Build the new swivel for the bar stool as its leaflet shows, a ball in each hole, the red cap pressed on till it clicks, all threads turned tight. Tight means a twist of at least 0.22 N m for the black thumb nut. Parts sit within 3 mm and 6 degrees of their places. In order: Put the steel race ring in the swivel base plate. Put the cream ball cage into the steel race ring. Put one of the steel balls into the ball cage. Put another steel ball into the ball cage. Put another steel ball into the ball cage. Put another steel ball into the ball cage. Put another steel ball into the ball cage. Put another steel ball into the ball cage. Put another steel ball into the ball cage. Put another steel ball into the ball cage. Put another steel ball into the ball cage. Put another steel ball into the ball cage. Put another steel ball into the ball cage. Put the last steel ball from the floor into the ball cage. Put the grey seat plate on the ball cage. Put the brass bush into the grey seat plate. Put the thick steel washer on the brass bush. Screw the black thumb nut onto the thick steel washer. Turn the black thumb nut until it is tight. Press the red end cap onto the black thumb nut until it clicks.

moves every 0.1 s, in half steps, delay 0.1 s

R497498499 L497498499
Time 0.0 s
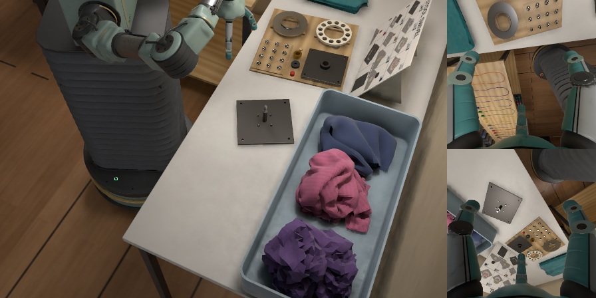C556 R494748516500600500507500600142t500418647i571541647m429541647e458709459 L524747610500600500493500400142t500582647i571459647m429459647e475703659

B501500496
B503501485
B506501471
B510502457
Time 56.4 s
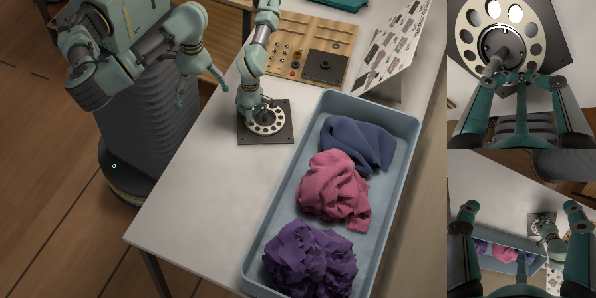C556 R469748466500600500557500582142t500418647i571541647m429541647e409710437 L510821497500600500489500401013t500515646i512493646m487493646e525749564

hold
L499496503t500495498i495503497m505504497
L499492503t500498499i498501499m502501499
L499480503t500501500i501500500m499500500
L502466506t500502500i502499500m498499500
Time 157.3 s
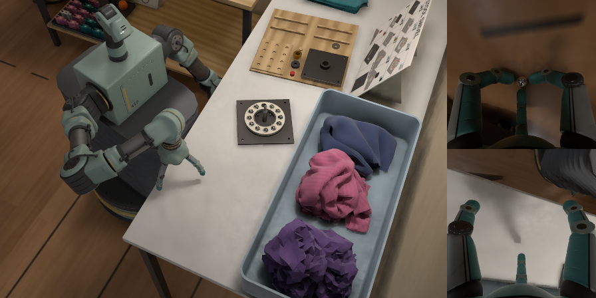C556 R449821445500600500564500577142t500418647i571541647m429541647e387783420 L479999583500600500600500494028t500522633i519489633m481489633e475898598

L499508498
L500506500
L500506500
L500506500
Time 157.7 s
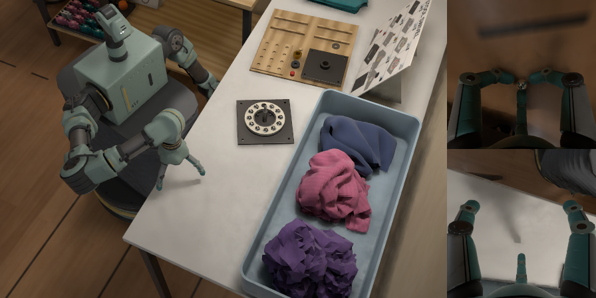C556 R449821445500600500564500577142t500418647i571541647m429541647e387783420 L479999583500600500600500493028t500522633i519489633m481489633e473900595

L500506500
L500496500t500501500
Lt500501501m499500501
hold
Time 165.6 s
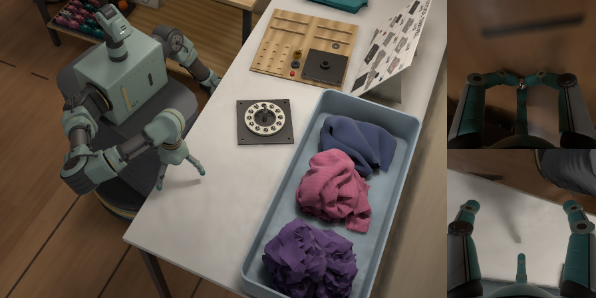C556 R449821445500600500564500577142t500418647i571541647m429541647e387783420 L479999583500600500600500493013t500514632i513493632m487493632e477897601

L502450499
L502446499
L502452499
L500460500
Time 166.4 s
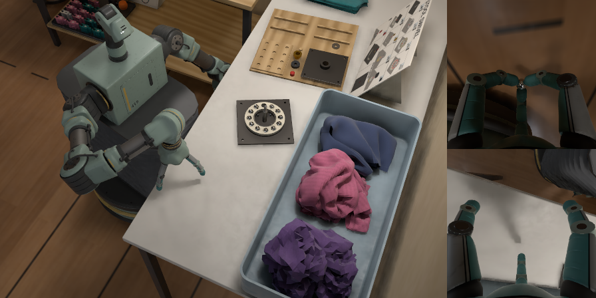C556 R449821445500600500564500577142t500418647i571541647m429541647e387783420 L479999583500600500600500493013t500514632i513493632m487493632e484890612

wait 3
L498498501
hold
hold
R498496501 L500496500e505496494
R498490501e503494501 L500490500e505490494
R498482501e503484501 L500482500e504482495
R498472501e503474501 L498472501e501474497
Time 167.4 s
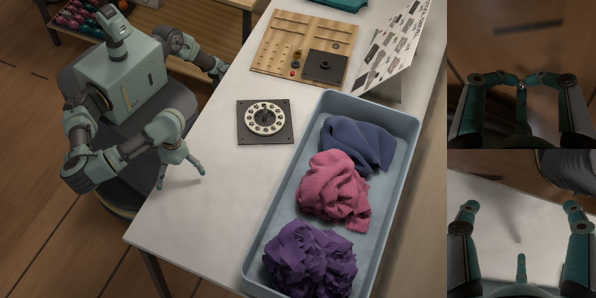C556 R449821445500600500564500577142t500418647i571541647m429541647e387782421 L479999583500600500600500494013t500514632i513493632m487493632e485889611

R498462501e502464499 L500462500e501464497
R498452501e503456501 L500452500e502454499
R498442501e501448502 L500442500e504448502
R498434501e502442503 L500434500e506442508
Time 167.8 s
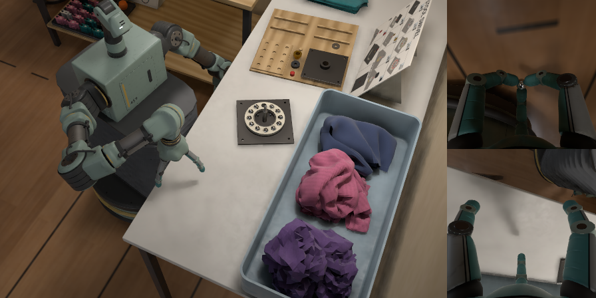C556 R449814445500600500564500577142t500418647i571541647m429541647e387774421 L479999583500600500600500493013t500514632i513493632m487493632e485881612

R498438501e501444502 L500438500e503444505
R498442501e501446502 L498442501e503446501
R497446499e502450499 L498446501e502448499
R497446499e503450501 L500446500e502448499
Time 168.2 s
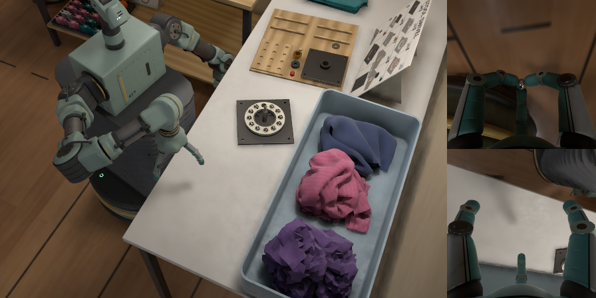C556 R449805445500600500564500577142t500418647i571541647m429541647e387766421 L479996583500600500600500494013t500514632i513493632m487493632e486874613

R498448501e502452499 L500448500e499450498
R498448501e502450499 L500446500e499450498
R498448501e502450499 L497448499e499450496
R498446501e502448499 L498446501e501448497
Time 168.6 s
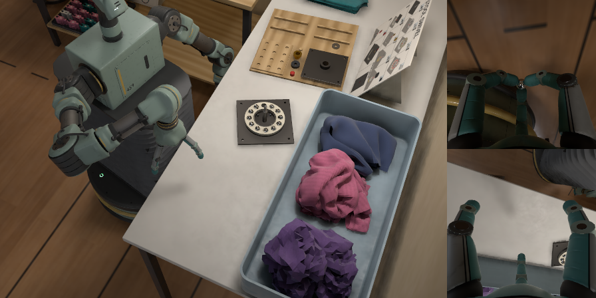C556 R449794445500600500564500577142t500418647i571541647m429541647e387755421 L479986583500600500600500494013t500514632i513493632m487493632e486862613

R498448501e502450499 L500448500e499448496
R498446501e502448499 L500444500e502446499
R498446501e502450499 L500446500e501448497
R497444499e501448502 L498444501e502448499
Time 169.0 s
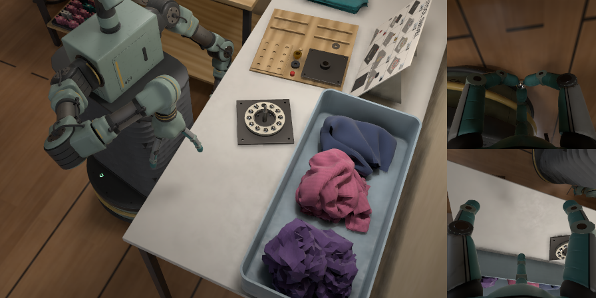C556 R449785445500600500564500577142t500418647i571541647m429541647e387746421 L479977583500600500600500493013t500514632i513493632m487493632e486853612

R497446499e502450499 L500446500e499450498
R497446502e502448499 L500446500e500448500
R497448502e502450499 L500448500e499450496
R498448501e503450501 L498448501e501450497
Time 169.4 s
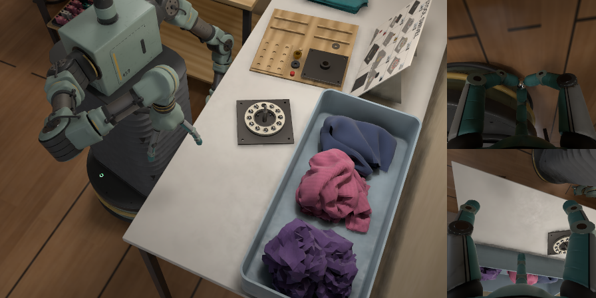C556 R449776445500600500564500577142t500418647i571541647m429541647e387737421 L479967583500600500600500494013t500514632i513493632m487493632e486844613

R498448501e503450501 L497446499e501450497
R498448501e503450501 L500446500e501450497
R498444501e503448501 L500444500e502448499
R498446501e503450501 L500448500e501450497
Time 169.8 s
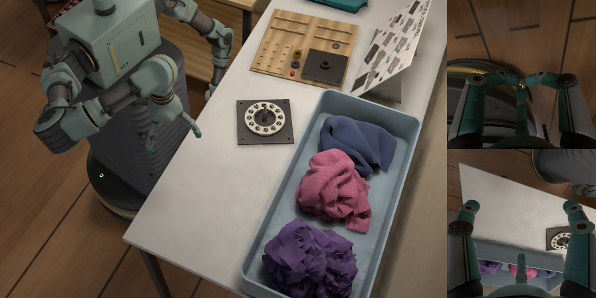C556 R449767445500600500564500577142t500418647i571541647m429541647e387727421 L479958583500600500600500493013t500514632i513493632m487493632e486835612

R498448501e503452501 L498448501e501452497
R498450501e502452499 L498448501e501452497
R496448501e502450499 L498446501e502450499
R496448501e502452499 L500448500e501450497
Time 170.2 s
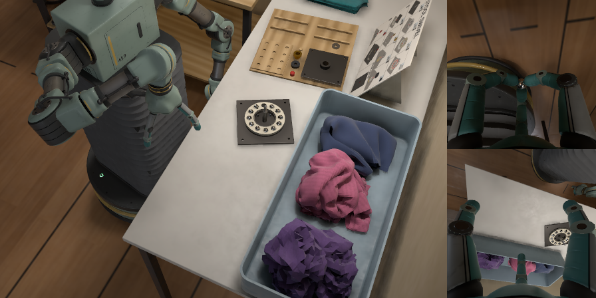C556 R450758445500600500564500577142t500418647i571541647m429541647e387719421 L479949583500600500600500493013t500514632i513493632m487493632e486826613

R496452501e502454499 L500452500e498454494
R498458501e503458498 L499458498e495458489
R498466501e503466498 L497468499e495466489
R498476501e503478498 L498476501e495476493
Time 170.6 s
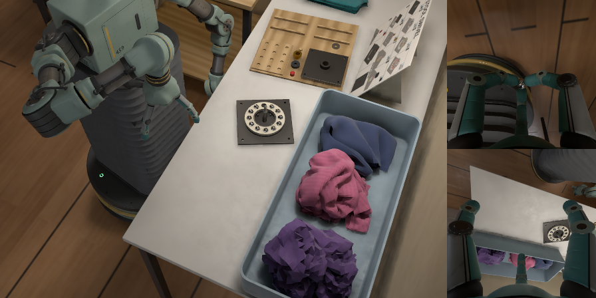C556 R449750445500600500564500577142t500418647i571541647m429541647e387711421 L479942583500600500600500493013t500514632i513493632m487493632e485818611

hold
hold
hold
B500500501
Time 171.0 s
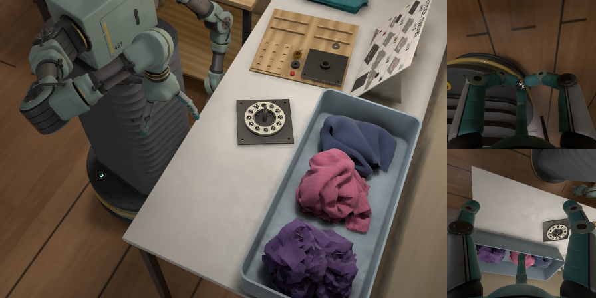C556 R449749445500600500564500577142t500418647i571541647m429541647e387710420 L479940583500600500600500494013t500514632i513493632m487493632e485817611

B500500507
B499499520
B498499535
B497499548
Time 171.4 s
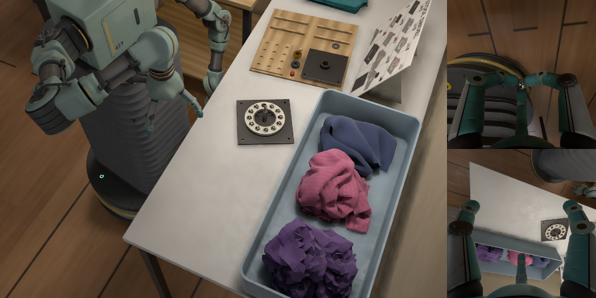C556 R455748448500600500560500580142t500418647i571541647m429541647e394710420 L477940588500600500600500499013t500514632i513493632m487493632e481817616

B496498558
B496498567
B496498572
B496498575
